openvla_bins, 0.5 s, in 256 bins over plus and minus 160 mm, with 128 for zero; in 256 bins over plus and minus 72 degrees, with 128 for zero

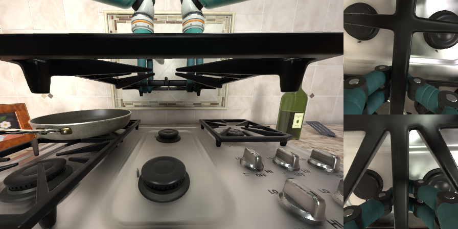R 61 -83 346, 1 98 20, 4 20 -98, 0, tips 0 -8 144, 12 5 145, -12 4 145. L -79 -79 343, 0 98 19, 4 19 -98, 0, tips 0 5 144, 12 -3 145, -12 -3 145. Base. Head 0 10. Camera 187, 0 -98 -18

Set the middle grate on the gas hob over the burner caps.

132 177 140 131 128 126 0 128 128 128 128 128 128 128 128 128 132 180 140 131 128 126 0 128 128 128 128 128 128 128 128 128 128 128 128 128 128
